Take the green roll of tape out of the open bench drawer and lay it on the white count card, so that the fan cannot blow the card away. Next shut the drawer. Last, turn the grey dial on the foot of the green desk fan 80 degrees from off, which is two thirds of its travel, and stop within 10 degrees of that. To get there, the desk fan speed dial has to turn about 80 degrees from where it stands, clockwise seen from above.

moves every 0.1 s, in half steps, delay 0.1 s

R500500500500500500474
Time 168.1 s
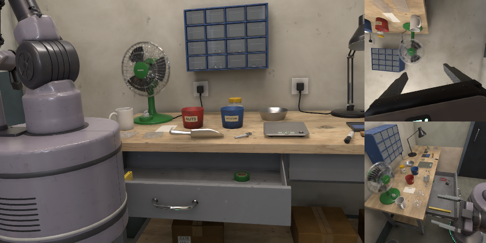C512 R381508583533511594409528529110e387430497

R514510503494502497500
R532524508486504491500
R556540510476508486500
R576554511468512486500
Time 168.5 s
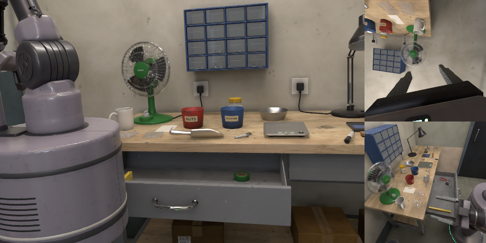C512 R386512584536516592411534529084e388430498

R587562509462512486500
R590564503459512489500
R591564497461512493500
R591564495461512496500
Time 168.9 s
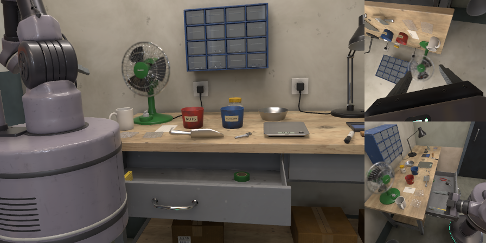C512 R406526586546536581417551525084e394430503

R589564490460512499500
R591564486463512502500
R590562482464514506500
R588562480466514510500
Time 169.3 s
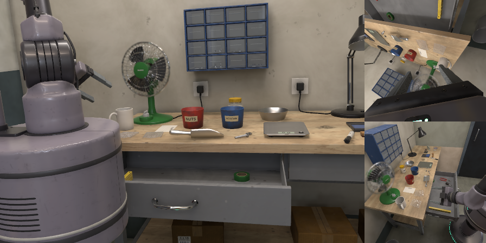C512 R426540584553556564420557517084e402430509

R587562479468514513500
R587560476471514513500
R586560475474514516500
R584558473477514519500
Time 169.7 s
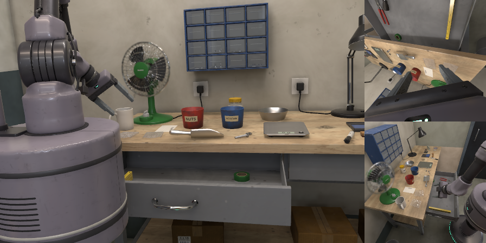C512 R446554579552574543416553512084e412432515

R584558473481514521500
R583556472485514522500
R582556470486514524500
R582556473491512525500
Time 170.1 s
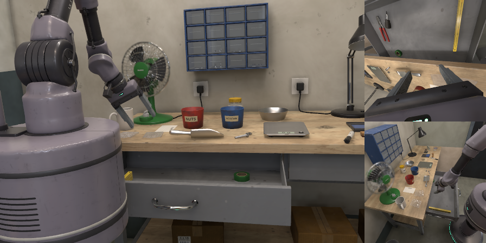C512 R464567573542587527409539515084e427436521

R583554475495512524500
R583552475499512523500
R583552477504510521500
R583550480508510520500
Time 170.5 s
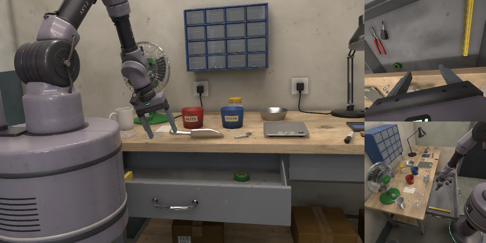C512 R483580567527594521405522522084e446443524

R585548483511508520500
R585546486515508519500
R588546489518506513500
R592544490521504511500
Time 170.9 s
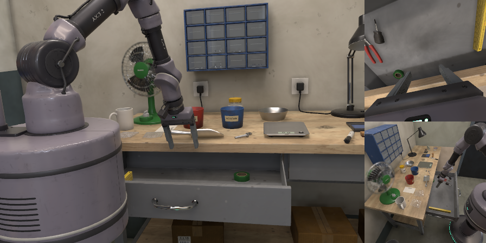C512 R501592563514595528405505530084e466453521

R595542493525502507500
R596540495527500502500
R596538498528498498500
R598538499530496494500
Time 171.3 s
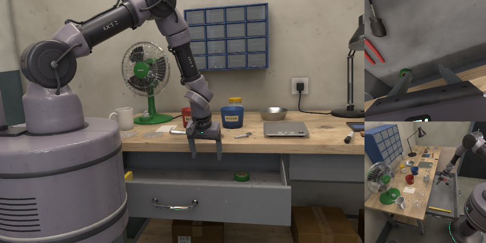C512 R522602561509589545405494530084e484468513

R599536503530496488500
R595530507529494484500
R579522508526494484500
R559516508519496485500
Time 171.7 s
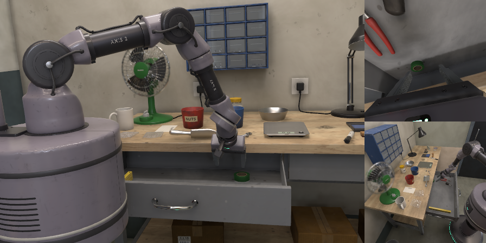C512 R543609562513576563403496524084e496486504

R535508505512498489500
hold
hold
hold
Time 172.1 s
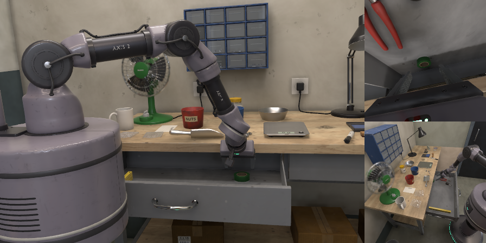C512 R549611562516571569403500522084e499495501

hold
R501502501
R500502503
hold
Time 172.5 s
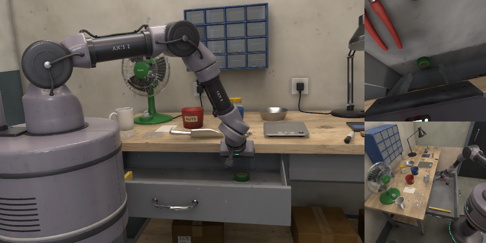C512 R549611563516571569403500523084e499495501

hold
R501502501
R505514511
R509526524
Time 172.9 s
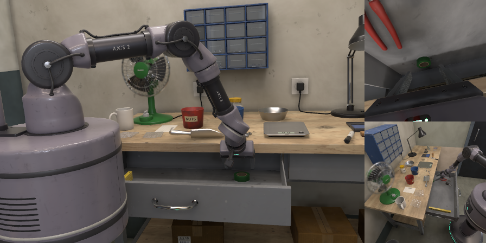C512 R550612563516571569403500523084e499495501

R514538536
R517548544
R514546544
R510538537
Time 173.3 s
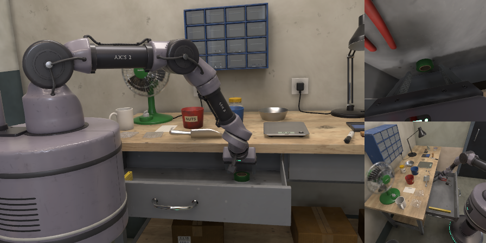C512 R553621572515571569402499522084e499507505

R508528526
R505520520
hold
hold
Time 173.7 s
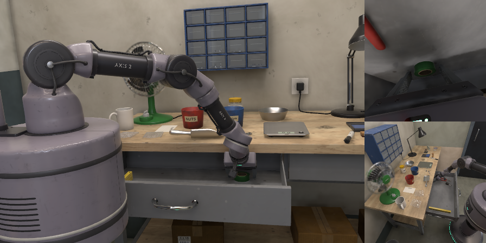C512 R554627577515571569403500522084e497517508

hold
R500500500500500500460
R501500501500500500460
R500500500500500500460
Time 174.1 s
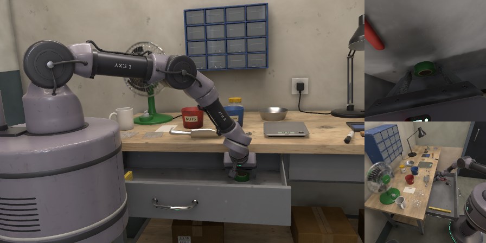C512 R554626577516571569403500523084e496517508

R500500500500500500460
R500500500500500500490
R500500500500500500490
R500500500500500500490
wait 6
R501500499
hold
hold
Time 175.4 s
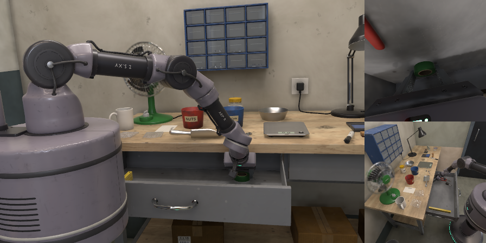C512 R554626577516571569403500523060e496518508

hold
R496484484
R490466466499500501500
R479450451497502506500
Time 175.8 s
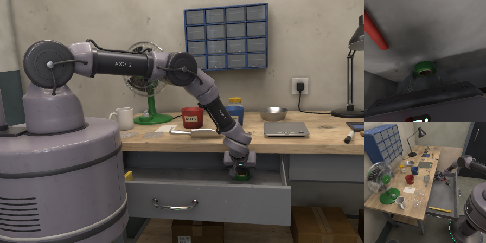C512 R554624574516571569403500523060e497515507

R468440442495504510500
R454438439491508514500
R440438441487512518500
R428442447482516522500
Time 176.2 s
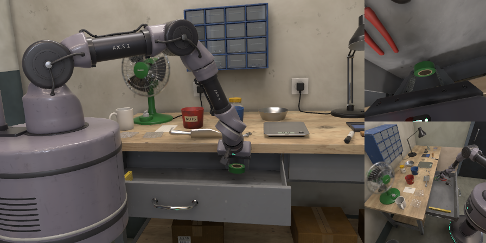C512 R546611562516575564405495529060e498494503

R421444451479518522500
R415444459480518519500
R412442467478518518500
R412442479478516515500
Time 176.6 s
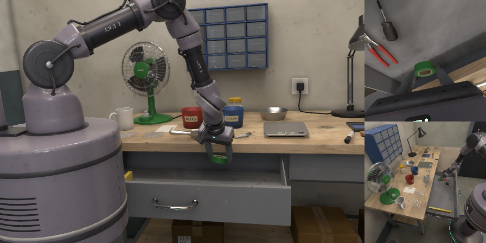C512 R528598552513585551411487544060e491470503

R411442490478514509500
R412442508481510504500
R414442525483506499500
R421446544486502494500
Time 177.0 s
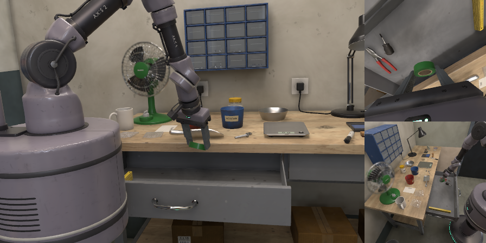C512 R510584551514592538417491555060e476451507

R429452558490500490500
R439458573495498489500
R448462585500498489500
R456468590503498489500
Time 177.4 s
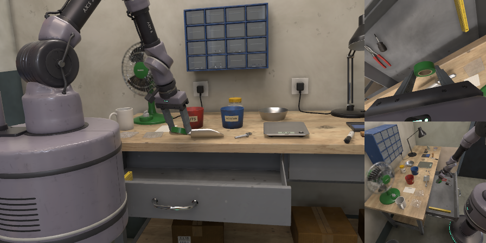C512 R495574565522592532417501555060e457441514

R464472594505498487500
R468474598508500488500
R470476602510502488500
R470478605513504488500
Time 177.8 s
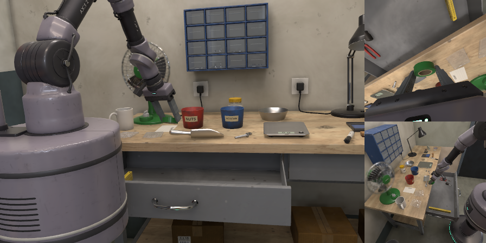C512 R487568586530589534417507556060e447441522

R471482607515508489500
R474490609515510489500
R476498610515510489500
R479506610516512491500
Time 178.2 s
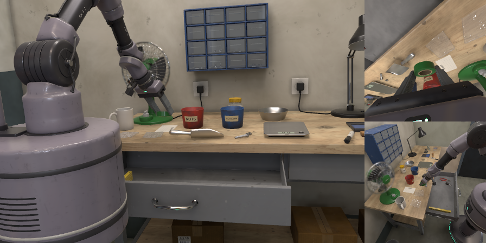C512 R480566609540583540422508562060e439448532

R482516607519516494500
R488526601520516492500
R493532595520516492500
R496530575517512495500
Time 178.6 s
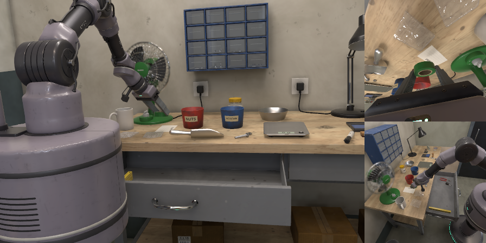C512 R477571632549575543430504572060e433462544

R498522551513508496500
R500510527509504497500
hold
hold
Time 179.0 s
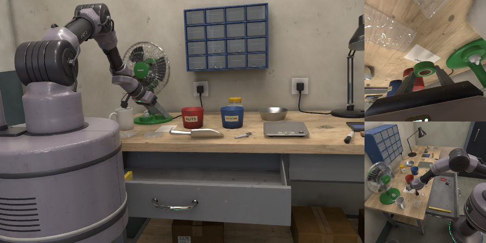C512 R476575642554571546435500576060e431474551

hold
hold
hold
R508516506
R516532515
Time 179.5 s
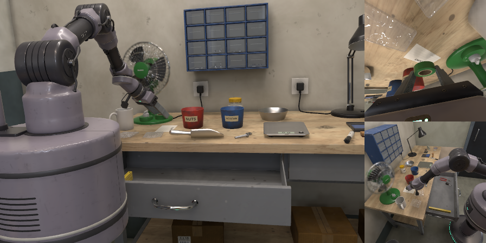C512 R476575642553571546434500576060e431474551

R519544520
R518548519
R512540513
R504530507501500499522
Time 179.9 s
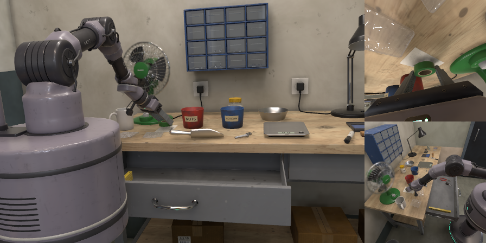C512 R480585645554571546435500576060e433484554

R500516503
hold
hold
hold
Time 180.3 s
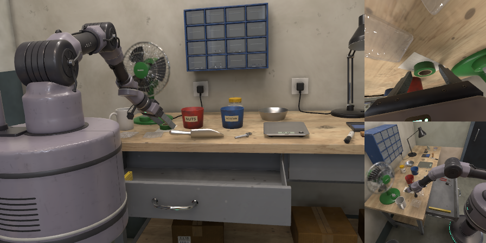C512 R481588646554571546435500576082e434489554

R500500500
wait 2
R486482488
R473462474499500501500
R466448455498502504500
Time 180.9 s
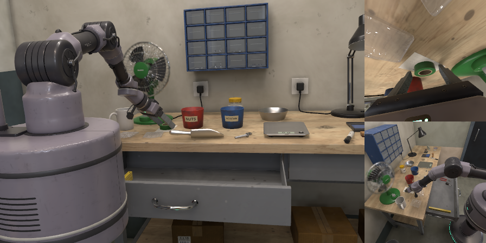C512 R479587645554570546435500576082e433486554

R467442435497504508500
R477446417497506514500
R488452405497510517460
R496460399496514520460
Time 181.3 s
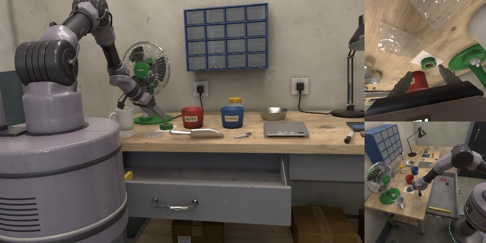C512 R473574632550574545436497577082e430466547

R502468397496516523460
R508474394496518523500
R512480390498522521460
R515486390498524521460
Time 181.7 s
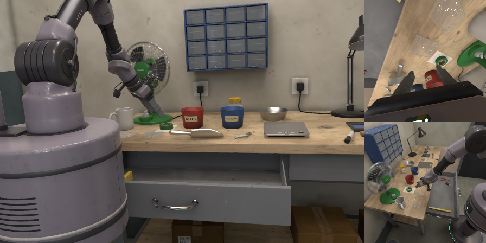C512 R473566610543581540446488583057e433449534

R518492390498526521460
R521498390499528523460
R524502390499530523466
R526508391501534521500
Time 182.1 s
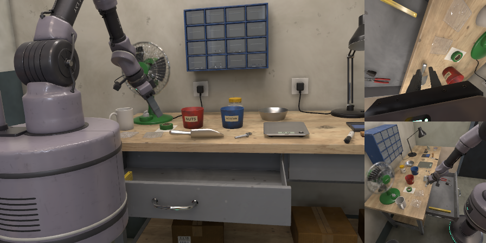C512 R476563586536587533465479591012e437438521

R529512391501538521500
R532516394499540520500
R533520395501540518500
R535522396502542520500
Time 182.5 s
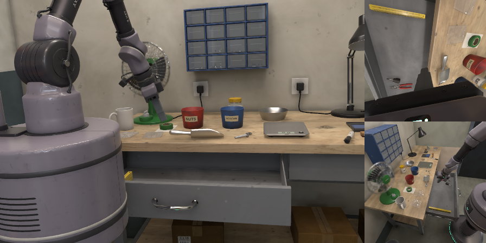C512 R483565563530592526495474596000e443433511

R536524395504546519500
R537528397504548519500
R539530401504550519500
R539530404505552517500
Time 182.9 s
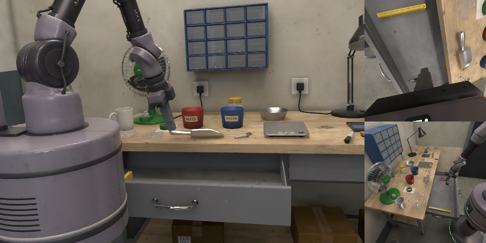C512 R491569541523595521530472591000e451432503

R540532405507552516500
R540534408508552517500
R537536411509552516500
R538538415509552516500
